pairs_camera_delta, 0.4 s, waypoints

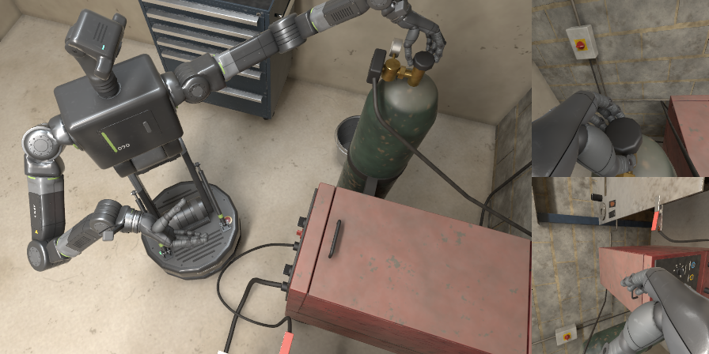R -189 116 1010, 91 -42 -7, 41 86 31, 96, tips 15 -12 123, 21 106 124, 4 106 125, -13 107 122, -28 104 102. L 436 -327 1080, 19 81 56, -98 16 10, 52, tips 13 -15 124, 22 -81 126, 5 -82 126, -13 -74 122, -28 -75 109. Camera 2205, -2 -43 -90

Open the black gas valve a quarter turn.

R: position x=+36 y=+35 z=+78 rotation rx=+15.7 ry=-4.1 rz=+8.0 | L: position x=+2 y=-1 z=+1 rotation rx=-0.5 ry=-7.6 rz=-17.2 grip=-14 thumb thumb_x=+7 thumb_y=-36 thumb_z=-10 index index_x=-1 index_y=+23 index_z=-4 middle middle_x=+0 middle_y=+14 middle_z=-3 ring ring_x=+0 ring_y=+0 ring_z=+0 little little_x=+0 little_y=+0 little_z=+0
